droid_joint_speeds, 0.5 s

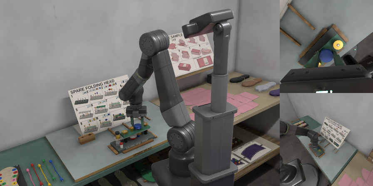R joints -24 27 109 0 43 53, 420 89 908, 1 0 -100, -49 -87 0, 43. Torso joints 441. Base. Camera -876 551 1699, 86 -33 -39, -38 -92 -7

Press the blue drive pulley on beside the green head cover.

[0.00, -0.03, -0.01, 0.00, 0.04, 0.00, 0.71, 0.000, 0.000, 0.000, 0.000]
